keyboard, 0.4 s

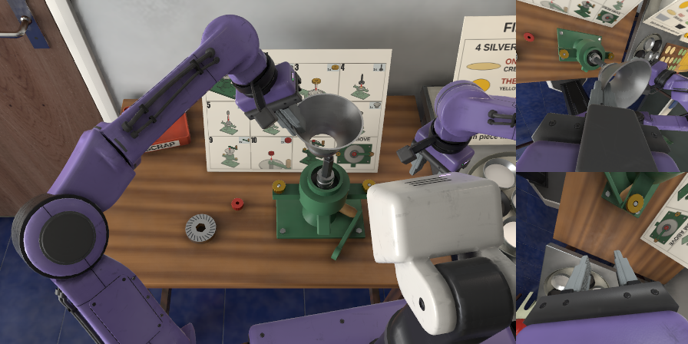R 313 797 491, 0 100 0, -58 0 81, 44. L 48 639 505, 49 87 -1, 87 -49 -1, 5. Base. Camera 979, -2 84 54, 100 3 0

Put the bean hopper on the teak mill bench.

R> a68 f8 w10 L> a97 f33 s17 x5
